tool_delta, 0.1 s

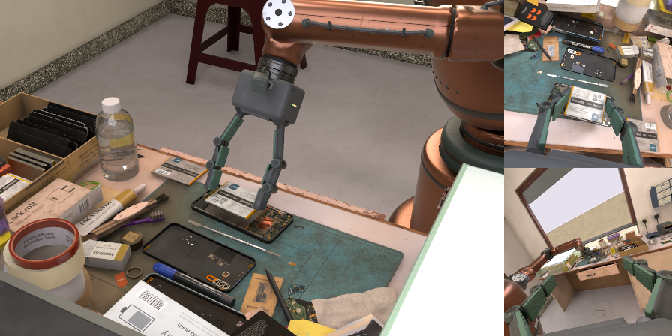R 77 346 1583, -18 7 -98, -97 15 19, 138. L -27 610 827, -32 82 -47, -82 0 57, 81. Camera 1419, 0 57 82, 100 1 0

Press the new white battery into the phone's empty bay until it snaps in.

R500500500 L495505508499500501498
